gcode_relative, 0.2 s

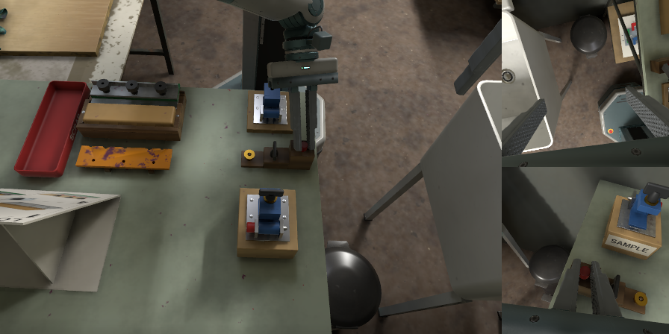R 560 71 878, 69 16 -71, 23 -97 0, 16. L 572 337 1095, 0 0 -100, 0 -100 0, 128. Base. Camera 938 -27 1451, -48 -1 -88, -9 100 4

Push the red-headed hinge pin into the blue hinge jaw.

T1 G91 G1 X0.3 Y0.8 Z10.1 A0.0 B0.0 C0.0 S0.2
